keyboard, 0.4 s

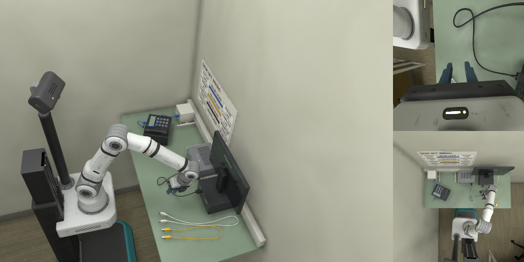R 8 1370 944, -39 92 8, 84 31 45, 30. Base. Camera 1458, 7 70 71, 100 -10 0

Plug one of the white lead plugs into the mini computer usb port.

> a14 f1 s24 k2 q16 j3
